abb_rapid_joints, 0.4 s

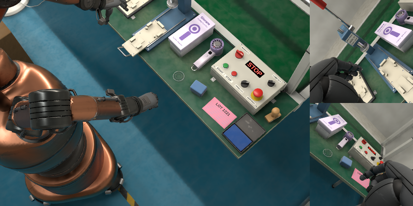R joints 52 12 19 140 -16 -14 -16, 372 -326 240, 5 9 -100, 99 -13 4, 41, tips 12 3 105, 13 76 106, 5 37 62, -8 34 55. L joints -52 47 -45 113 33 0 -14, 518 45 260, 0 0 -100, -100 0 0, 81, tips 13 10 103, 18 -89 104, 3 -89 105, -11 -90 102. Torso joints 204. Camera 112 -803 1513, 21 34 -92, 77 -64 -6
T_ROB_R: MoveAbsJ [51.8,11.9,19.0,139.6,-16.1,-14.3,-15.8], vmax, fine, tool0;
T_ROB_R: g_MoveTo 41.3;
T_ROB_R: Set_thumb [12.3,2.5,105.1];
T_ROB_R: Set_index [12.7,76.1,105.9];
T_ROB_R: Set_middle [5.2,36.7,62.1];
T_ROB_R: Set_ring [-8.4,33.9,55.4];
T_ROB_L: MoveAbsJ [-52.1,47.1,-44.7,113.2,33.5,0.3,-13.9], vmax, fine, tool0;
T_ROB_L: g_MoveTo 80.6;
T_ROB_L: Set_thumb [12.6,10.3,103.3];
T_ROB_L: Set_index [17.8,-89.0,104.3];
T_ROB_L: Set_middle [3.4,-89.5,105.3];
T_ROB_L: Set_ring [-10.6,-90.1,102.1];
Set_torso [203.9];

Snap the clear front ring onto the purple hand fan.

T_ROB_R: MoveAbsJ [43.1,16.9,16.2,136.4,-2.4,-19.4,-15.0], vmax, fine, tool0;
T_ROB_R: g_MoveTo 44.7;
T_ROB_R: Set_thumb [12.2,0.5,104.8];
T_ROB_R: Set_index [12.3,78.6,105.5];
T_ROB_R: Set_middle [5.2,36.6,62.4];
T_ROB_R: Set_ring [-8.7,33.9,55.8];
